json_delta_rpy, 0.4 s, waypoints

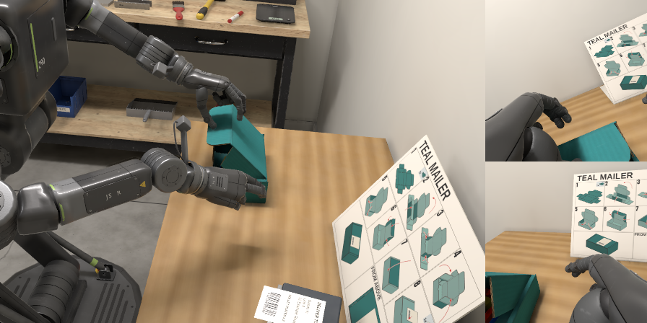R 527 -192 954, 16 64 -75, 99 -11 11, 96, tips 15 -12 123, 24 105 124, 7 107 126, -10 40 66, -22 39 59. L 490 -19 1029, 42 -23 -88, -91 -12 -40, 51, tips 14 -14 124, 23 -80 125, 7 -79 125, -10 -40 66, -21 -39 60. Base. Camera 536 -1087 1637, 0 83 -56, 100 5 8

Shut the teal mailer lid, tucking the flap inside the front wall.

{"right": {"position": {"x": 42.9, "y": 2.0, "z": -19.2}, "rotation": {"roll": -12.6, "pitch": -4.8, "yaw": 25.6}, "thumb": {"thumb_x": 0.1, "thumb_y": -0.1, "thumb_z": 0.0}, "index": {"index_x": -0.1, "index_y": -0.1, "index_z": 0.2}, "middle": {"middle_x": -0.1, "middle_y": -0.6, "middle_z": -0.1}, "little": {"little_x": 0.2, "little_y": 0.1, "little_z": -0.3}}, "left": {"position": {"x": 0.6, "y": 0.0, "z": -0.6}, "rotation": {"roll": 0.0, "pitch": -0.1, "yaw": 0.0}, "grip": 0.52, "thumb": {"thumb_x": 1.1, "thumb_y": -1.0, "thumb_z": 0.6}, "index": {"index_x": -0.1, "index_y": -0.2, "index_z": 0.2}, "middle": {"middle_x": -0.1, "middle_y": 0.1, "middle_z": -0.1}, "ring": {"ring_x": -0.1, "ring_y": 0.0, "ring_z": -0.2}, "little": {"little_x": 0.3, "little_y": 0.1, "little_z": 0.1}}, "base": {"forward": 0.1, "left": -0.1, "turn_left": 0.0}}
